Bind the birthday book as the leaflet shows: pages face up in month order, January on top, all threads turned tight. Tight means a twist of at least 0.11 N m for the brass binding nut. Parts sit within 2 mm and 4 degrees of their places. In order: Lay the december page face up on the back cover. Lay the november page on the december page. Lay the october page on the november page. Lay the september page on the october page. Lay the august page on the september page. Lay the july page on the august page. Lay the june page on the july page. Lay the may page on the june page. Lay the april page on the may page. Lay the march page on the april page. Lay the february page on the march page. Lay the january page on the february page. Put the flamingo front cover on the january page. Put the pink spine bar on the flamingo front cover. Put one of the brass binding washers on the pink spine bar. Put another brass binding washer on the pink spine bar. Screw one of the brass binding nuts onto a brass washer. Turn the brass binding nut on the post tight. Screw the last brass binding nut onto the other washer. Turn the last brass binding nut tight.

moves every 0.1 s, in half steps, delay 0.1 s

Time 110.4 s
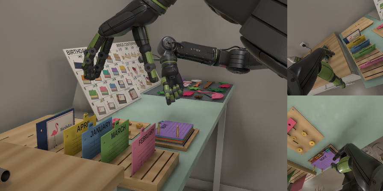C513 R521560506493542409520589540000t514536624i516559625m506542569r490541562l478540556e594531543 L489521391500600500596500471096t515512623i521394624m504394625r487393622l472396602e533498314

R450476460511486551500m500500502r500500502
R451478461511488551500m500500502r500500502
R452482463511488551500m500500502r500500502l500500501
R451488461509488552500l500500501
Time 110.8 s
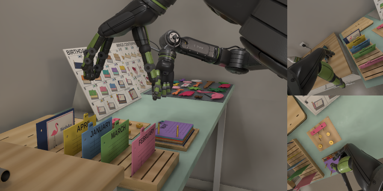C513 R511555499487545412487588547001t515535624i516559626m506543572r490541564l478540558e593532543 L489521391500600500596500471096t515512623i521394624m504394625r487393622l472396602e533498314

R451496461509490552500
R451500461511490551500
R451500461511488551500l501499501
R449502462511488551500
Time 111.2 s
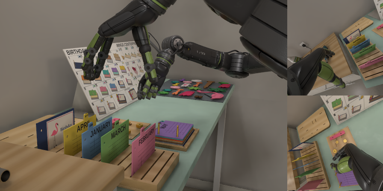C513 R498554490476545414448569550001t515535624i516559626m506543574r490541566l478540559e592536542 L489521391500600500596500471096t515512623i521394624m504394625r487393622l472396602e533498314

R449502462512490553500
R451502461511490551500
R451504461509488552500
R451506461509488552500
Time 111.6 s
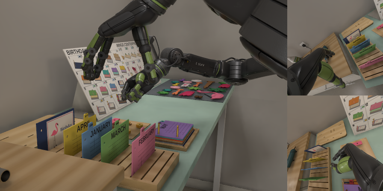C513 R486554482467542415422539549001t515535624i516559626m506543574r490540566l479539559e590543538 L489521391500600500596500471096t515512623i521394624m504394625r487393622l472396602e533498314

R448512453510490550500
R446520445510492542500
R455530440506496527500
R468536443501498513500
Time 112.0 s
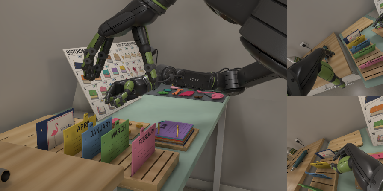C513 R474556472461536415410505543001t515535624i516559626m506543574r490540566l479539559e584552531 L489521391500600500596500471096t515512623i521394624m504394625r487393622l472396602e533498314

R480530456
R488520475
R496508489
R501502497
